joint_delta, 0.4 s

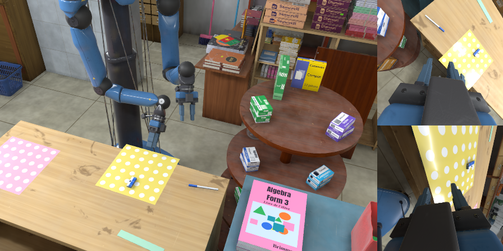R joints -52 4 85 -43 -94 6, 419 -24 42, 48 -48 -73, 52 -52 68, 53. L joints -8 3 127 7 -98 4, 509 126 234, 50 -20 -85, -16 -98 13, 39. Torso joints 743. Camera 1607 -417 1225, -68 34 -65, 43 90 3

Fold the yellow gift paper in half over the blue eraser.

R508516425484545541490 L500500499500500500500
